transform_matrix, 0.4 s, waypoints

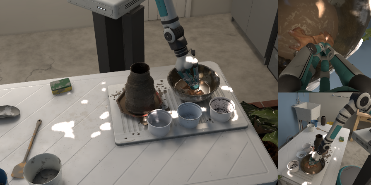R 150 642 82, 7 53 -85, 68 59 43, 3, tips 0 -10 149, 6 -3 150, 6 7 151, -4 8 151, -10 0 152. Camera 1215 1132 1051, -60 -45 -66, -59 81 -2
matrix: -0.726 0.684 0.073 0.150 0.610 0.592 0.527 0.642 0.317 0.427 -0.847 0.082; gripper: 0.003; thumb: 0.000 -0.010 0.149; index: 0.006 -0.003 0.150; middle: 0.006 0.007 0.151; ring: -0.004 0.008 0.151; little: -0.010 0.000 0.152

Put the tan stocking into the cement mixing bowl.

matrix: -0.726 0.684 0.073 0.150 0.610 0.592 0.526 0.642 0.317 0.427 -0.847 0.082; gripper: 0.004; thumb: 0.000 -0.019 0.147; index: 0.014 -0.005 0.146; middle: 0.009 0.012 0.146; ring: -0.009 0.012 0.146; little: -0.014 -0.004 0.146
